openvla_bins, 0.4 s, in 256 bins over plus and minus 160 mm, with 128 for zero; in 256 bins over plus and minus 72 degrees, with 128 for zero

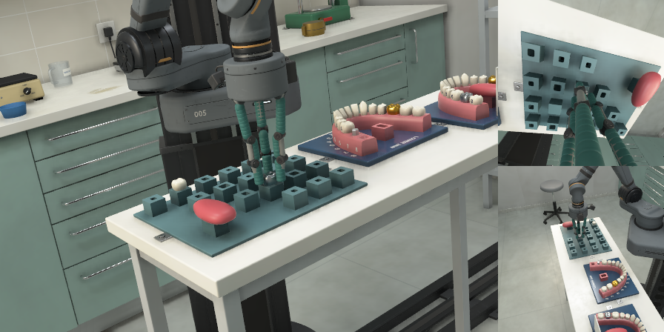R 34 12 1097, 14 94 33, 5 32 -95, 27. Base. Camera 390, -14 -94 -32

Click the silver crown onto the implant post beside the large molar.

128 127 128 128 128 128 42 128 128 128
